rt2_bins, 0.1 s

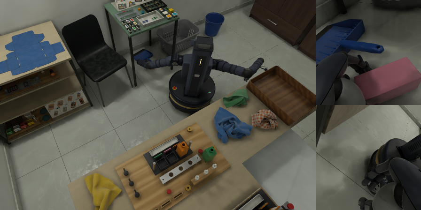R 31 -558 417, 1 0 -100, -71 70 0, 20, tips 14 29 124, 23 65 125, 6 64 125, -10 40 66, -21 39 60. L 428 593 33, 3 -40 -91, -100 -8 0, 61, tips 15 -9 125, 23 -85 126, 6 -84 125, -10 -40 66, -21 -39 59. Base. Camera -1512 202 2056, 55 7 -83, 14 -99 1

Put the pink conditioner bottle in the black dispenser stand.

0 128 128 128 128 128 128 202 128 128 128 128 128 128 128 128 128 128 128 128 128 128 128 128 128 128 128 128 128 115 128 127 128 128 130 128 128 129 128 128 128 128 128 128 128 128 128 128
